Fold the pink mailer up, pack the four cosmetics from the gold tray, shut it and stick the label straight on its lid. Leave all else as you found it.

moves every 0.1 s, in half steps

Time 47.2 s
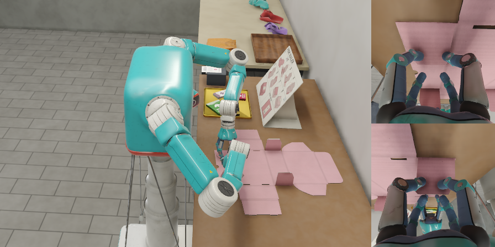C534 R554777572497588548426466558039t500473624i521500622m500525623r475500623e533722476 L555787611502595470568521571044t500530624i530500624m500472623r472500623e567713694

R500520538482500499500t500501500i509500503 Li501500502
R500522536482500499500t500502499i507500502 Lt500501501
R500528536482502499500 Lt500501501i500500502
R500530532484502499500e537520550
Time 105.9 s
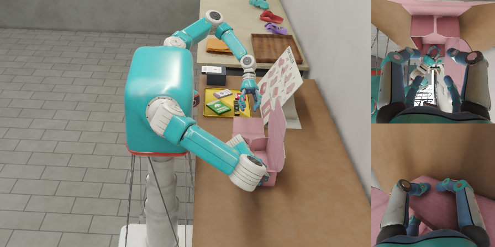C534 R588786569557582502439540569012t500486619i515500619m500511617r490500619e557717499 L581749649500566425570554547065t500539623i537500623m500461623r461500623e539684740

hold
hold
Li501500500
Le496518506
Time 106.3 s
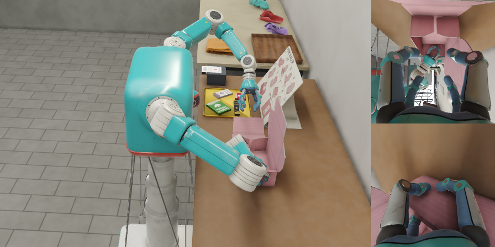C534 R588786569557582502439540569012t500486619i515500619m500511617r490500619e557717499 L581749649500566425570553547065t500539623i539500624m500461623r461500623e539683739

Le489534513
Le491538510
Le491540512
Re498508502 Le489542509
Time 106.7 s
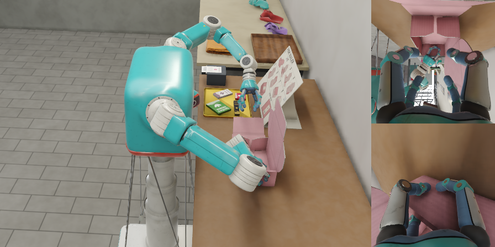C534 R588786569557582502439540569012t500486619i515500619m500511617r490500619e557717499 L581749649500566425570553547065t500539623i539500624m500461623r461500623e537691742

Le487542509
Le490544505
Le490548503
L500500500e490548501
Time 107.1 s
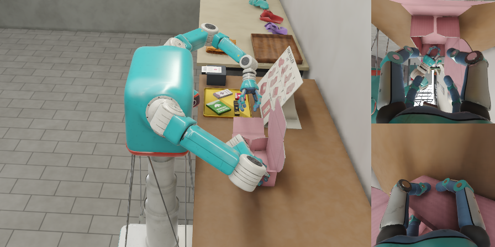C534 R588786569557582502439540569012t500486619i515500619m500511617r490500619e557717499 L581749649500566425570553547065t500539623i539500624m500461623r461500623e534701743

Le490550499
Le490552497
L503512526504502500500t500491500i491500500m500508500r509500500e480540505
L508528575508502498500t500488500i488500500m500512500r512500500
